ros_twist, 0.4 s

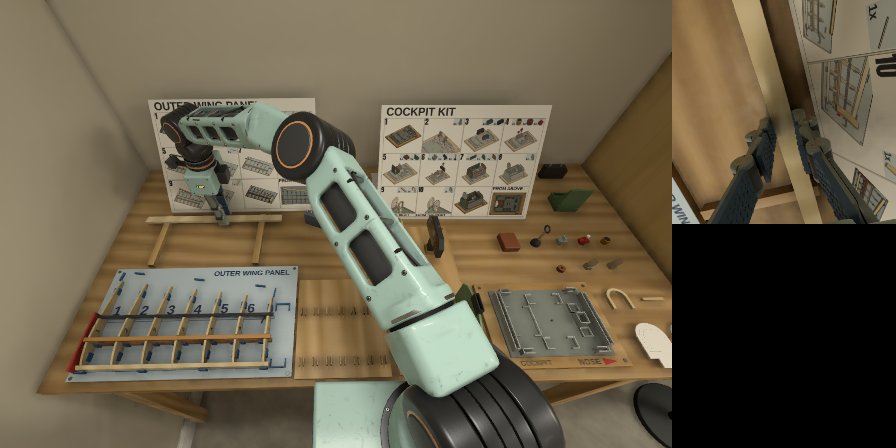R 548 435 885, 0 0 -100, 100 0 0, 21. Base. Head -1 52. Camera -4 134 1535, 62 -1 -78, -1 -100 0

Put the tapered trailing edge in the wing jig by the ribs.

twist: {linear: {x: -0.014, y: -0.001, z: 0.040}, angular: {x: 0.00, y: 0.00, z: 0.00}}
gripper: {position: 0.000}
cmd_vel: {linear: {x: 0.000, y: 0.000}, angular: {z: 0.000}}
head: {pan: 0.00, tilt: 0.00}
